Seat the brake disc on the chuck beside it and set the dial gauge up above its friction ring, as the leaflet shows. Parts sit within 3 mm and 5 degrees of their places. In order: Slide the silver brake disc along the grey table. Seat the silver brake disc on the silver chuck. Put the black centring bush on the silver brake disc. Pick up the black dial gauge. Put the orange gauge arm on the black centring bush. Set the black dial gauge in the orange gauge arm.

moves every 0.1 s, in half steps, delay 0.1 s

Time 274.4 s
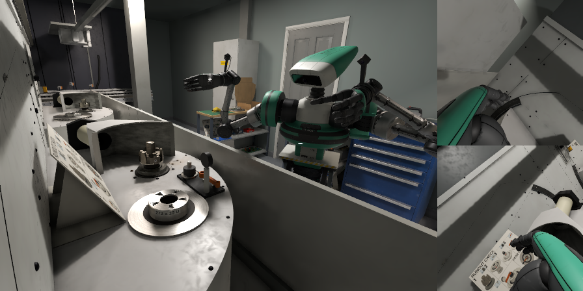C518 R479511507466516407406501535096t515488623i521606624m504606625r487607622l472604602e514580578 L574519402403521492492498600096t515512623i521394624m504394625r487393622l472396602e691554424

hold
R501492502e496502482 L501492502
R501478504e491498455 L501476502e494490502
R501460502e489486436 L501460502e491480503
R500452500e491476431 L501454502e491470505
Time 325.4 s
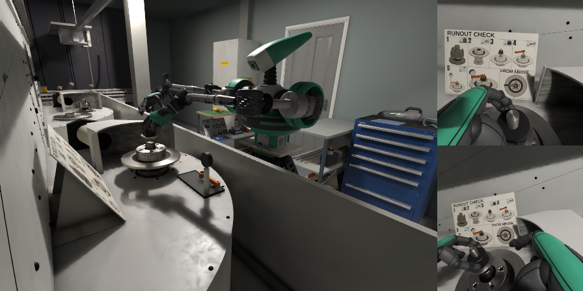C518 R420548534533564431411498455096t515488623i523603625m506607625r490541566l478539560e489531634 L423563499448579532552500585049t515486625i524423625m506422625r490457556l478458551e530525453

hold
L502500499497500499500
L501506502495500498500
L499510504495500498500
L501514502
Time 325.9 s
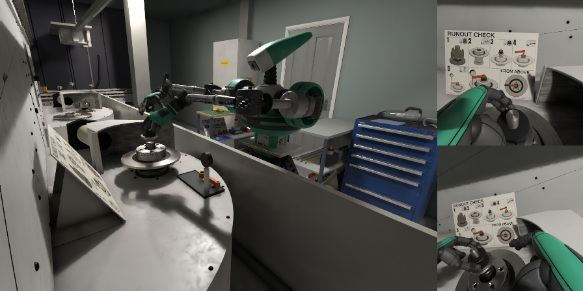C518 R420548534533564431411498455096t515488623i523603625m506607625r490541566l478539560e489531634 L423564499449580530552501585048t515486624i524423625m506422625r490457556l478458551e530525453

L502516499497500499500
L502518499
L502520499
L502522499e499522498
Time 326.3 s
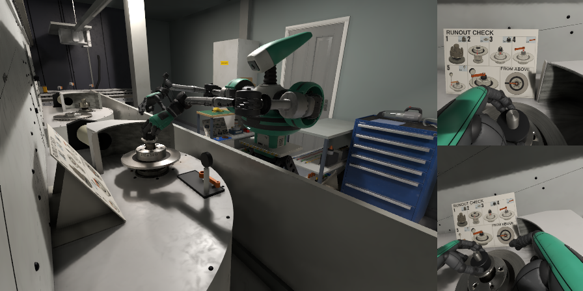C518 R420548534533564431411498455096t515488623i523603625m506607625r490541566l478539560e489531634 L423568499450581529552502585048t515486624i524423625m506422625r490457556l478458551e529527454

L503524501t503472494e499530498
L502526499e501528497
L502524499e500522500
L502522499
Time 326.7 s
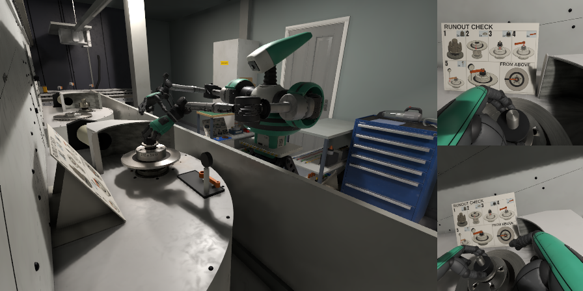C518 R420548534533564431411498455096t515488623i523603625m506607625r490541566l478539560e489531634 L423574499450581529552502585049t515486624i524423625m506422625r490457556l478458551e529532454

L502522499
L502522499
L498526501t502470494
L498526501
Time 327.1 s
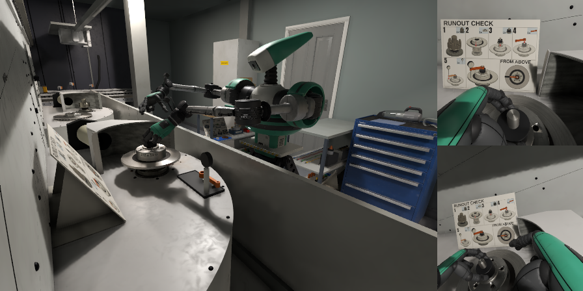C518 R421547534533564431411497455096t515488623i523603625m506607625r490541566l478539560e489531634 L424577499449581529552503585049t517486625i524423625m506423625r490457556l478458551e529535454

L498522501t500469493i498514498
hold
hold
Lt499468492i498515497m500514496
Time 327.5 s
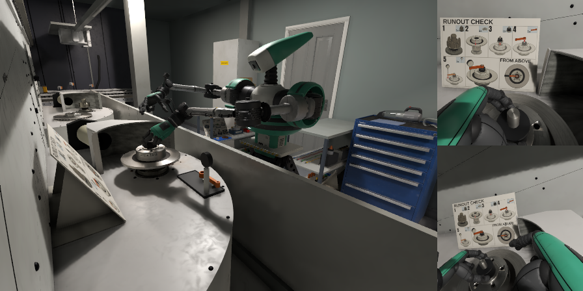C518 R421547534533564431411497455096t515488623i523603625m506607625r490541566l478539560e489531634 L423579499448581529552503585048t518486624i524423625m506423624r490457556l478458551e529535454

hold
Rt500505501i500496500m500495500 L498512501t499482497i499509499m500508498
Rt500510501i500490500m500489500 L500494500502500499500t500498500i500501500m500501500
Rt500511501i500490500m500488500 L500484500t500501500i500499500m500499500
Rt500513500m500488500 L500482500t500501500i500498500m500499500
Rt500512500i501493499m500488500 L504476499t501501500i500497500m500498500
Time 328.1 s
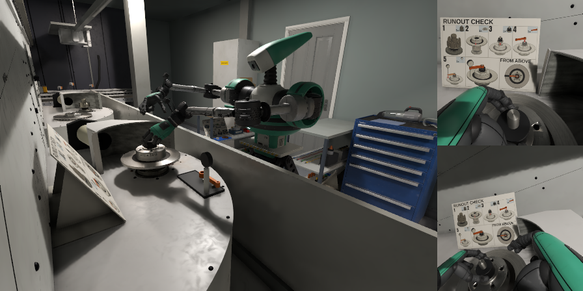C518 R420548534533564431411498455083t515497624i523593626m506597625r490541566l478539560e489531634 L423578499449581529552502585051t517488624i524423625m506422625r490457556l478458551e529535454

Rt500512500i501489500m500488500 L508464497t501502500i500497500m500497500
Rt500513500i500489500m500488500 L518446490500502500500t500505500i500494500m500494500r500501502l500501501
Rt500512500i500488500m500488500 L531426479501504502500t498507500i500491500m500492501r500501504l501502503
R508502493t500501500i500497500m500496500 L548424462503510501500t498503500i500495500m500495501l501502506
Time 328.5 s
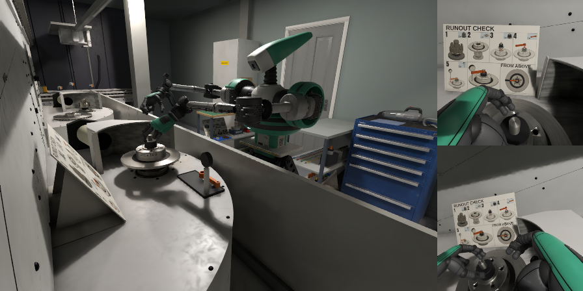C518 R421548534533564431411498455056t515512624i524582626m506582625r490541566l478539560e489531634 L425570498449581530553503585057t518491624i524419625m506418624r490458556l478458551e530531452

R525506481504498501500t500506499i500496499m500496499r500500499l501500499 L568444445503516503500t498501500i500497500r500501506l500500504
R548514462510496503500t500499500i500498500m500498500r500499500 L582464432506520504500t499498500i500501500m500501500l500501503
R572520444513494506500t500503500i500495500m500496500 L587474426508522504500t499498500r500501505l500500502
R585524435513492508500t500502500i500499500m500499500 L587478426508522504500t499499500l501501503
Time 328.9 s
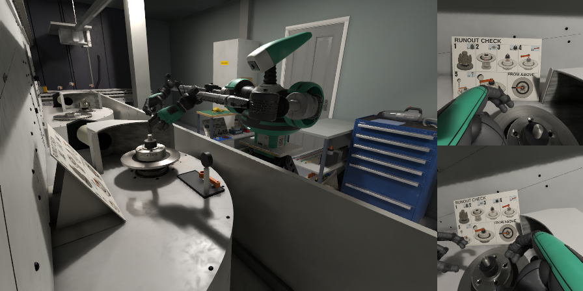C518 R425550530534566433411498454042t515518624i524576625m506575625r490540566l479539559e490531634 L438558488449578536561502579066t516494624i524413625m506413625r490459563l478460556e543526434

R589526433515492507500t501516497i499493499m500493498r500501498l500500499 L587480428506522504500t500494500i500503500m500503500
R589528432515492506500t500503500i500498500m500499500r500501500l500500501 L586482430506522504500t500499500i500502500m500502500
R586532430513492506500t500507499i500495499m500495499r500501499l500500499 L586482430508522504500t500497500i500502500
R581538428513492506500t499494501i500502500m500502501r500500501l500500501 L585488428508520504500t500490499i499506500m500506499r500500498l500500499
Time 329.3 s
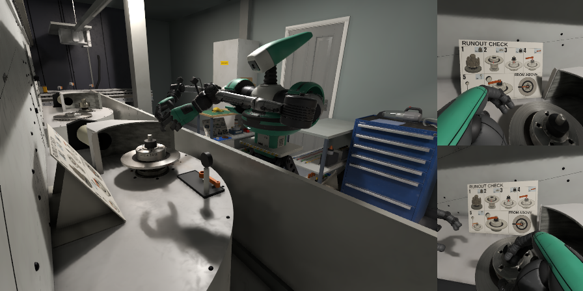C518 R444556517533575443414499449028t516527623i523571625m506570624r490540565l479539559e487530632 L456553473453575547572502569060t516490625i524416625m506416625r490460566l479461559e566527417

R574544426510494505500t500496501 L587498426505518502500t499500500i500501500m500501500r499500500l500500501
R569550423508496506500m500503501 L585512426503512501500t500493500i500505500m500505500l500500499
R567554424508496506500i500501501 L583524427t500501500i500501500m500500501r500500501l500500501
R567554424506496506500e437514420 L581532428502502499500t500499500i500501500m500501500
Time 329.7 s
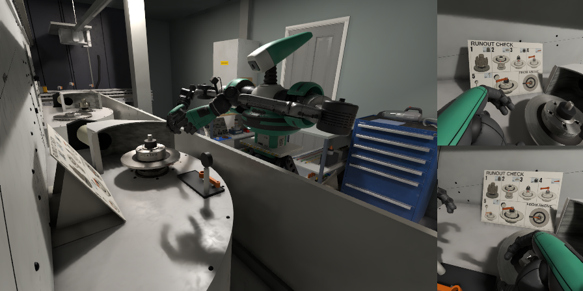C518 R460565501533581450417500445035t515522624i523572625m506572625r490540566l478539560e477532624 L474552458457572554580502561053t515487624i524419625m506419625r490460565l479461559e592530411

R565554425506498504500 L582536430i500501500m500501500
R564554423506498506500 L578536433t500499500
R567556424508496506500 L570530438t500494500i500503500m500503500r500500499l500500499
R563552425506496506500 L556524449t500499500i500501500m500501500r500500501l501500500
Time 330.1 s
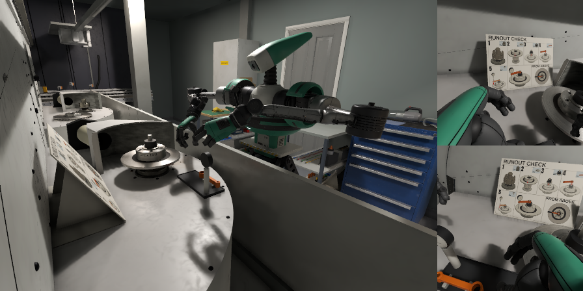C518 R474577485531584456418500443036t515522624i523573626m506572625r490540566l478539560e464536605 L491559443457572555580501560050t515486624i524421625m506421625r490460566l478461560e615533413

R556548434506498504500 L541518465t500494499i500503499m500503499r500500499l501500499
R545540446505498502500e485524412 L524512479t500501500i500501500m501500500r500500501l500500501
R533528461503498503500e491514437
R521516476 L504500499m500499500
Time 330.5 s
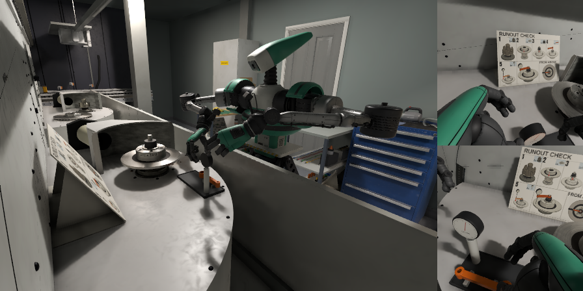C518 R486588471529587461419500441036t515522624i523573626m506572625r490540566l478539560e457543584 L500563434457572555580501560042t515481624i524424625m506423625r490460565l479461559e626533417

Lt500502500
R502502499 L500500500
hold
hold
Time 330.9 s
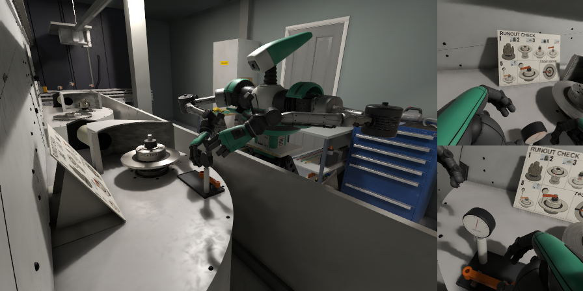C518 R488590468528588461420499440036t515522624i523573626m506572625r490540566l479539560e457545579 L501563434458572555580501560046t515484624i524423625m506423625r490460566l478461560e626533417

R503518497t500503500i500498500m500499500 L491518510t500498500i500501500
R508538493503500501500t500508499i500495499m500496499r500500499l500500499 L482538521t500492500i500504500m500503500r500500499l501500499
R513558489t500504500i500496500m500496500r500499500l501500500 L473554533t500496500m500504500r499500500
R516564484t500508498i500496499m500496499r500500499l501500499 L468558536t500496500i500504500m500504500r499500500
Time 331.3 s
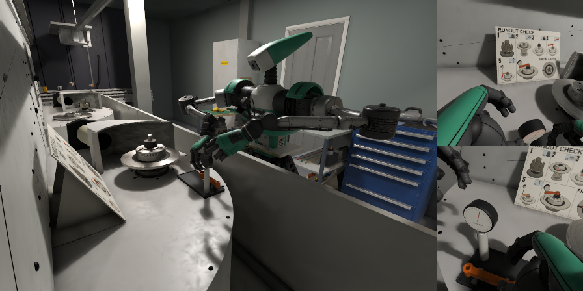C518 R489595467528588462420500440029t515526624i523569625m506570625r490540566l478539559e457547577 L498568437458572555580501560040t515480624i524426625m506424625r490460566l479461560e624534416

R514554485t500500501i500499500m500499500r500500501l500500501e507528477 L471548533t500499500i500501500m500500501
R511536488t500502500i500498500m500499500e504514480 L481532524t500493499i500503500m500502500r500500499l500500499
R506516494t501509498i500495499m500495499r500501498l500500498 L492516513t500499500i500501500r501500500l500500501
R504504499t500501500i501500500m500499500r500501500l501500500 Lt500497499i500503499m500503499l501500500
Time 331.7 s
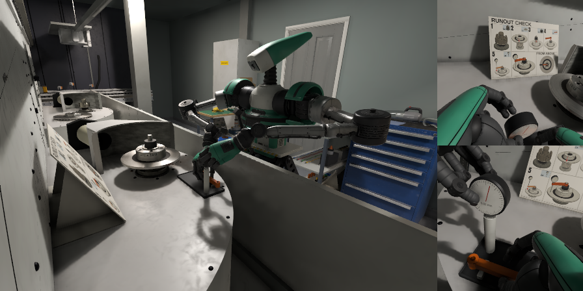C518 R492606464528588462420500440024t515529624i523567625m506568625r490540566l478539560e458552572 L493578443458572556580501560033t515475624i524429625m506427625r490460566l479461559e617537414

Rt500497501i500500501m500500501r500500501 Lt500503500i500499500m500501500l500500501
Rt499497501i500500501m500499501r500499501l500500501 Lt500499500i500502500m500502500
R500500500t500502500i500496500m500496500 Lt500494501i500507501m500507501
Rt500505500i500494500m500495500 Lt500490500i500511500m500511500
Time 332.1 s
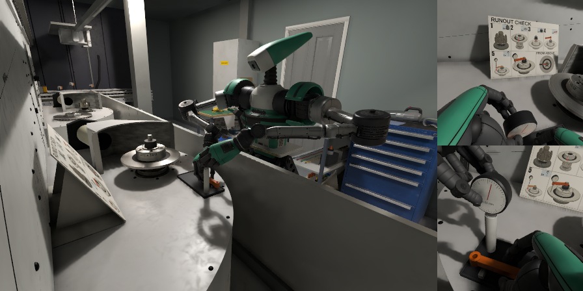C518 R492606464528588462420500440021t515529624i524565626m506565625r490540566l479539559e459553572 L493578443458572555580501560031t515476624i524430625m506429625r490460566l479461560e617538414

Ri500494500m500495500 Lt500498500i500502500m500503500
Rt500503500i500495500m500495500 Lt501494498i499501499m500501499r500500499l500500499
Rt500504500i500497500m500495500 Lt502483494i499506497m500504497r500500497l501500497
Rt500506498i499496499m500498499 Lt503471488i498513495m499511494
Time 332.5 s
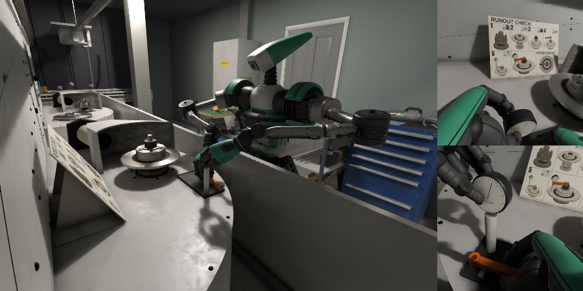C518 R492606464528588462420500440012t515533625i524560626m506560626r490540566l478539559e459553572 L493578443458572555580501560019t515470624i523436625m506435625r490460565l478461559e617538414

Rt502518493i498491496m499493496r500501498l501500498 Lm499512494r500500497l501499497
Rt503526488i497487494m499489493r500500497 Lt504472488i498515495m499514494r500500497l501500497
Rt503523491i498488496m499490495r500500497l501500497
Rt503524490i498487495m500489495r500500497 Lr500500497l500500498
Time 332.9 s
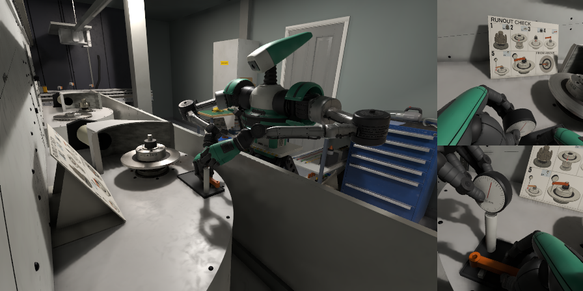C518 R492606464528588462420500440008t515536623i523559625m506559625r490540564l479539558e459553572 L493578443458572556580501560015t515467623i523437624m506436624r491460561l479461555e617538414

Rt503526489i498485494m500488494r500500497l501500498 Lm500513495r499500497l500500498
Ri498486494r500500497l500500498
R500496500t503524490i498487495m499489495r500500497l500500498 L500496500r500499498l500499498
R499478503 L500478500e502488499
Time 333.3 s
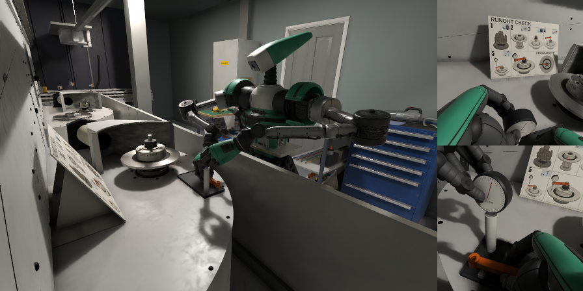C518 R492606464528588462420500440008t515535624i524558625m507559625r490540560l479539555e459553572 L493578443458572556580501560015t515467623i523438625m506437624r490460558l479461553e617538414

R492456507t503523491i498489496r500501497l500501498 L500454500e502482499
R476438527 L500424500t503472488r499499499l500499499e500480500
R460432550t503522492m499490496l500501498 L500404500e502480499
R447434567t503521492r499501499 L501390502e499472498
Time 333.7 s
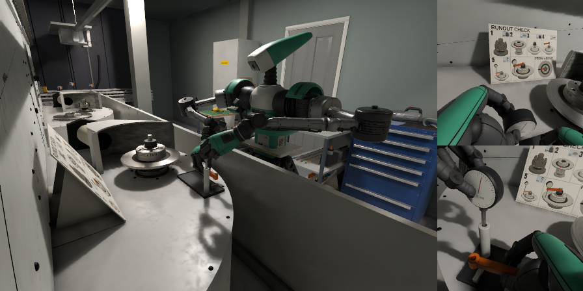C518 R489596467528588462420500441008t515535624i524558625m507559625r490541557l479540553e458549576 L493566443458572555580501560015t515467623i523438625m506437624r490459557l479459552e617535414

R439442574l500501499 L498392505r500499499l500499499
R434448571t503520492i497490496r500501499l500501499 L480400511
R426444561m499490495r500502499 L459410516
R418442543499500498500t503519493m499491496 L433438525
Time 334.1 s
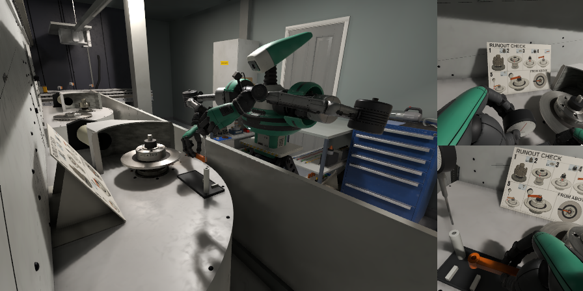C518 R476584482528588462420499440009t515535624i524558625m507559625r490542556l478541551e460539596 L490544444458572555580501560015t515467623i523438625m506437624r490458556l478458551e614529413

R410440529 L412460532
R408440521i499489496 L400470536
R405440520e508490512 L402474536e394476507
R405442518497502499500e505482509 L412476534
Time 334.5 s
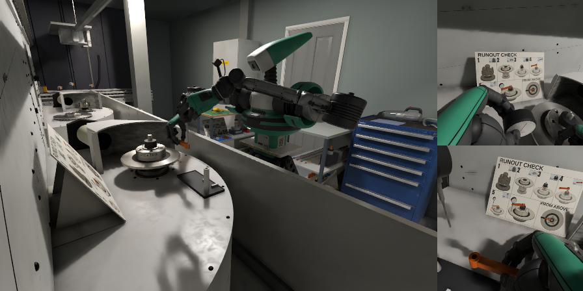C518 R457571488528588461420500440009t515535624i524559625m506559625r490543556l478542551e465534607 L472536451459572556580500559015t515467623i523438625m506437624r490458556l478458551e593525411

R406450515 L426478530
R411464505 L446484521
R420484494 L462490513
R437494490 L480494505
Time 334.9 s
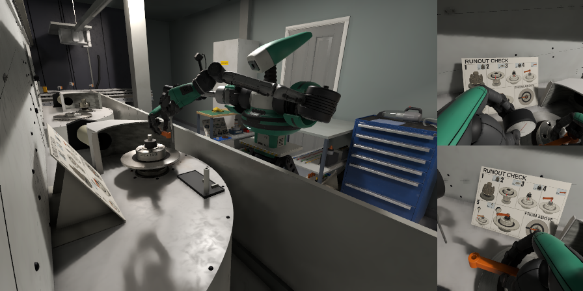C518 R437563491529587460419500441009t515535624i524558625m506559625r490543556l478542551e465531607 L458532457458572556580500560015t515467623i523438625m506437624r490458556l478458551e576521414

R458498493
R480498496
hold
hold
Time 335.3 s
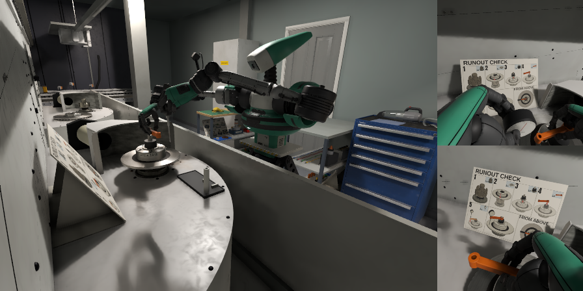C518 R429562489529587460419500441009t515535624i524558625m506559625r490543556l478542551e463532603 L456532458458572555580501560015t515467623i523438625m506437624r490458556l478458551e573521415

hold
R504502501499504503500
R508504499497506503500
R508504499
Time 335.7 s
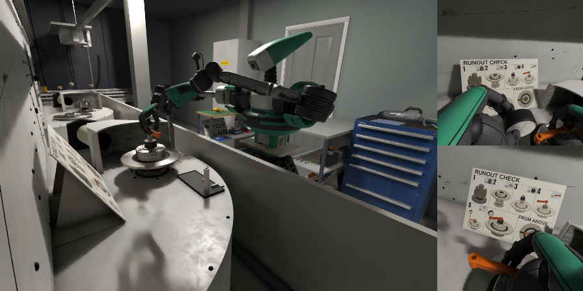C518 R430563489527587459418499442009t515535624i524558625m506559625r490543556l478542551e463532604 L456532458458572555580501560015t515467623i523438625m506437624r490458556l478458551e574521415

R504504501 L502498499
R501508502
R500512500
R500512500
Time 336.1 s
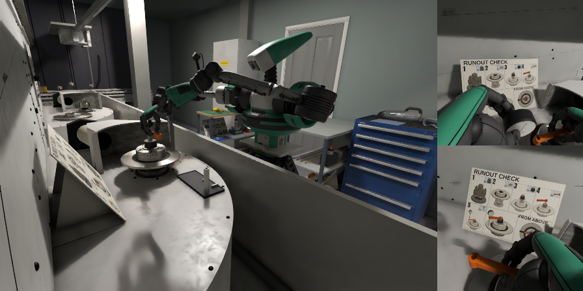C518 R431564489526587458418498443009t515535624i524558625m506559625r490543556l478542551e463532605 L456532458458572555580501560015t515467623i523438625m506437624r490458556l478458551e574521415

R500512500497500499500
R501512502
R501512502497500499500
R500512500497500499500
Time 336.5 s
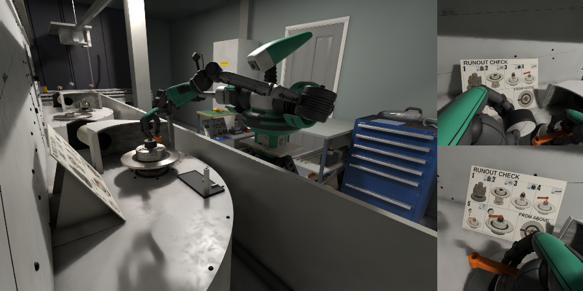C518 R430567489527586457418498443009t515535624i524558625m506559625r490543556l478542551e463533605 L456532457458572555580501560015t515467623i523438625m506437624r490458556l478458551e574521415

R500516500497500497500
R501516502
R501514502497500499500
R501512502497500499500
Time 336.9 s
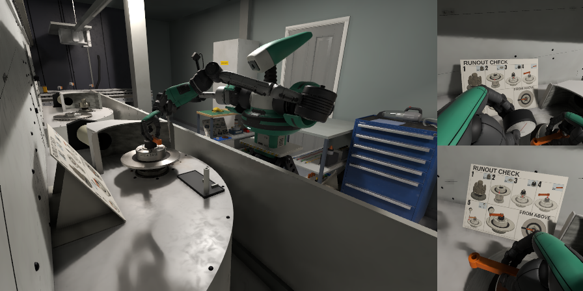C518 R430570489528585456418498443009t516535624i524559625m506559625r490543556l478542551e464534605 L456532457458572555580501560015t515467623i523438625m506437624r490458556l478458551e574521415

R500510500
hold
R501506502
R501506502499500498500
hold
R500500500500500500500
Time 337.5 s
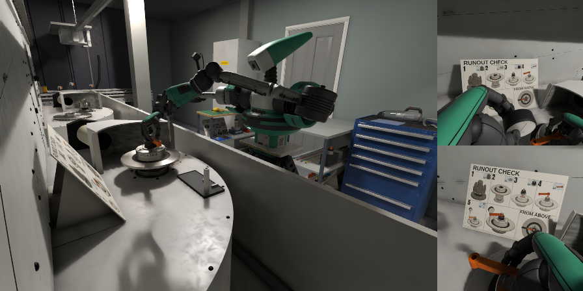C518 R430571489528585455418497443009t516535624i524559625m506559625r490543556l478542551e464535606 L456532457458572555580501560015t515467623i523438625m506437624r490458556l478458551e574521415

hold
hold
Lt504473489r500499500
R500498500500500500500
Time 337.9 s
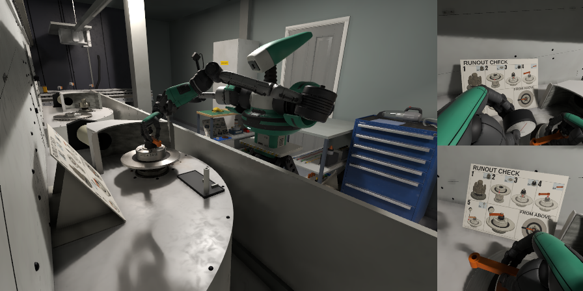C518 R430571489528585455418497443009t516535624i524559625m506559625r490543556l478542551e464535606 L456532458458572555580501560015t515467623i523438625m506437624r490458556l478458551e574521415

hold
hold
hold
Rt502519493i498490496 L499498503
